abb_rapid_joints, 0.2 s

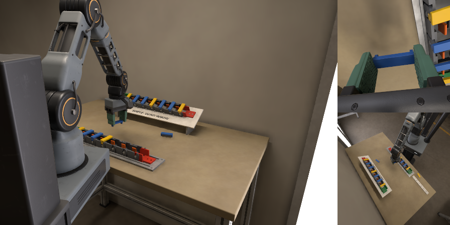R joints 5 27 116 2 38 -67, 459 -31 95, -2 2 -100, -87 49 3, 55. Torso joints 566. Base. Camera -518 -398 489, 94 13 -33, 15 -99 3
MoveAbsJ [5.0,27.2,116.2,1.8,38.1,-66.9], vmax, fine, tool0;
g_MoveTo 54.8;
Set_torso [565.6];
Set_base [0.0,0.0,0.0];

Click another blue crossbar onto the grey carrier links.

MoveAbsJ [9.5,20.6,127.9,1.6,34.6,-76.3], vmax, fine, tool0;
g_MoveTo 45.1;
Set_base [-0.1,0.0,0.0];
